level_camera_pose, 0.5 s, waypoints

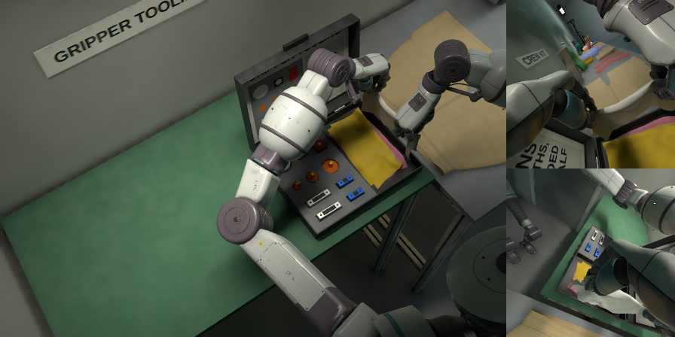R 385 1320 846, 14 99 10, -84 17 -51, 0, tips 20 49 154, 30 64 155, 6 62 155. L 294 1298 992, 21 97 14, -79 25 -56, 0, tips 21 -51 151, 31 -67 154, 6 -65 152. Base. Camera 1490, -4 87 49, 100 4 0
R596830461514599510416517449000t500500500i500500500m500500500 L573825498521597514421525444000t500500500i500500500m500500500 B500500500

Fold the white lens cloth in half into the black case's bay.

Rt504527490i499483492m501491495 L573824498521597514421525444000t502484494i498512495m500502499
